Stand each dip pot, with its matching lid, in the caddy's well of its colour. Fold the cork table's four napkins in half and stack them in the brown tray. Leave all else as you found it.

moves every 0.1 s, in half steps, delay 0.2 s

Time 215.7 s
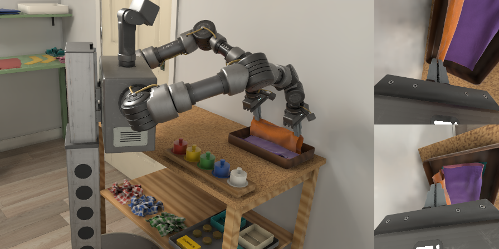C522 R621651609530590530432543441002e557573545 L587650648530591530432542440003e522563663

R478520479 L477522482499500498500
R478522479498502501500 L476522481
R478520479 L478522479
R479520481 L478522479
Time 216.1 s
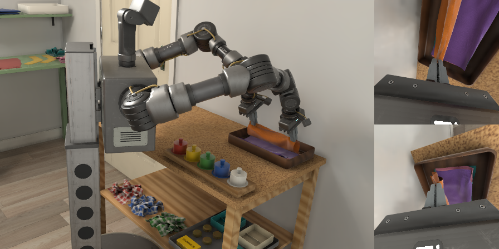C522 R617655605531590530432543440002e558573539 L583655644531591529432542440003e523565663

R479520481499500498500 L479522481
R478522479 L477522482
R479520481 L477522482
R479520481 L479522481499500498500
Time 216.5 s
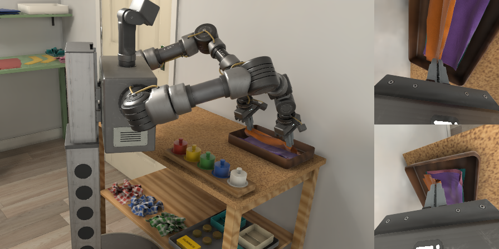C522 R612660601531591529432542441002e558573534 L578659640531591529432542440003e524567662

R479520481 L479522481
R482518484 L482518484
R484514487 L484516487e501502492
R488512489499500498500 L487512490498500501500
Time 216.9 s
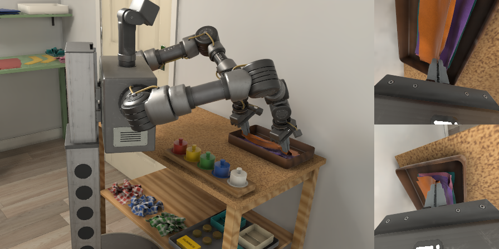C522 R608664598531591529432542440002e558574529 L574664636531591529432542440003e525569661

R491508489 L491510492
Re502508490 L493506495
R499502498
hold
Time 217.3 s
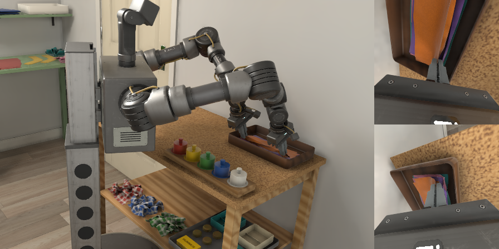C522 R606666595532590528432543440002e559575527 L572667634531591528432542440003e526570659

R500500500
hold
R500500500500500500518 L500500500500500500518
R500500500 L500500500
hold
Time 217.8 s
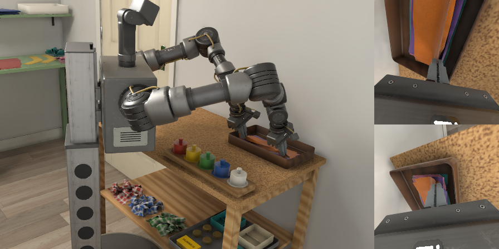C522 R606666596532590528432543440002e559576526 L571667634531591528432542440003e526570659

hold
hold
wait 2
R495486497 L495486497
R490472491 L491472492
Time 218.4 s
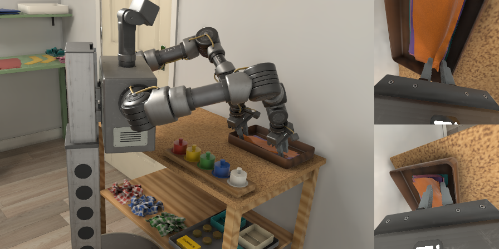C522 R606666595532590528432543440020e559576526 L571667634531591528432542440021e526570659

R487460487 L485460489
R484458487 L484458487
R484458487 L486458486
R484458487 L485458489e484466490
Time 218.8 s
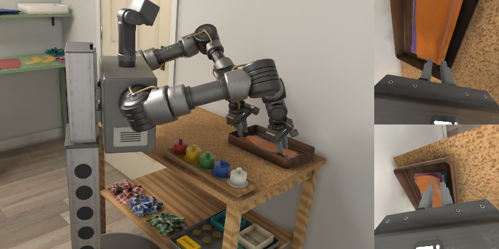C522 R604661594532590528432543440020e558573524 L569661633531591528432542440021e524567659

R483458488498500501500 L482458491e478456489
R475460489497500503500 L479460497498500501500e472450495
R460458492494500508500 L471458509494500505500e470452520
R446456495489500512500 L461456522491500510500
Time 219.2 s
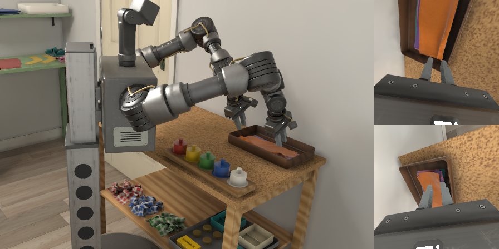C522 R600652591532591528432542440020e555566520 L566652630531591528432542440021e521560658

R431448498484500516500 L450448537486500514500
R419444500484500518500 L442446543484500518500
R421446498484500518500 L442446540484500518500
R432454497486498514500 L452454532487500516500
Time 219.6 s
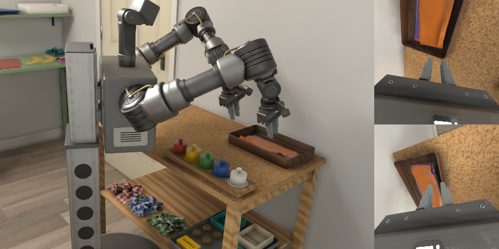C522 R589643590524595521429531437020e551558521 L558643635524595521429532437021e514550666

R451466497489500512500 L465466524491500510500
R466476497492500509500 L477478516494500508500
R482490500 L486488509
L495496504
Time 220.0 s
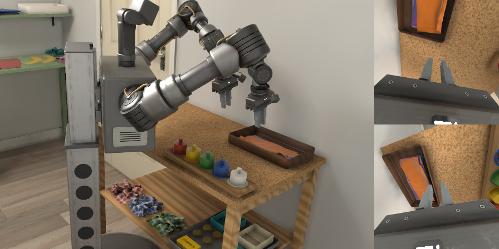C522 R576634590515598513426519435020e545549524 L549634642515598513427520435021e507545681

hold
hold
hold
R490486498500500500540 L492486499500500500540
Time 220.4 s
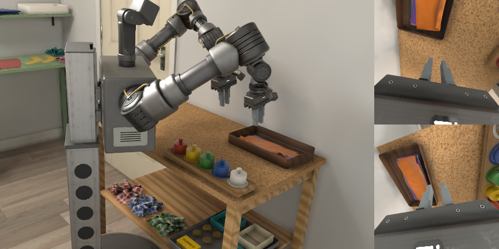C522 R575633589513598511426518435020e544548525 L548633642514598512426518435021e505544683

R481470495500500500540 L481472495500500500540
R470452492500500500540e471466487 L470454492500500500540e469468500
R465446490500500500540 L465448490500500500540e465464498
R470454492500500500540 L470452492500500500540e467468498
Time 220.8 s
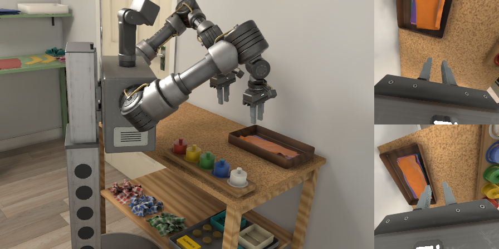C522 R572630589513598511426517435035e543547524 L545630642514598512426518435032e504543683

R478468495498500501540 L478466495500500500540
R490482498498500501540 L489482496498500501540
R497494500 L497496500498500501528
L500500500
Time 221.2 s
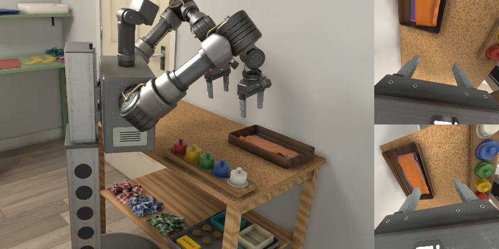C522 R566621587513599511426517435091e537540521 L540621640514598512426518435089e497537683

hold
hold
hold
hold
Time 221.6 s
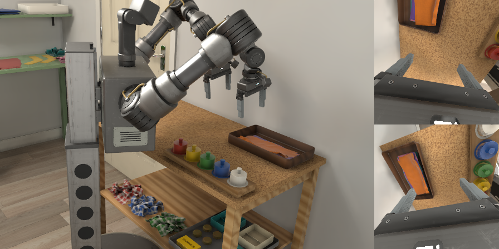C522 R566621587513599511426517435110e537540521 L540621640514598511426518435110e497536683

hold
hold
hold
hold
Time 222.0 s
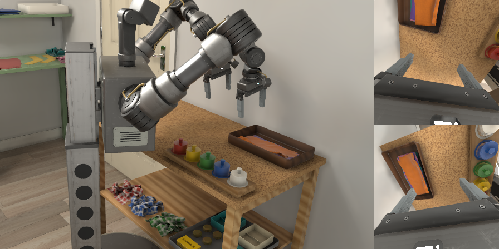C522 R567621587513599511426517435110e537540521 L540621640514598511426518435110e497536683

hold
hold
hold
hold
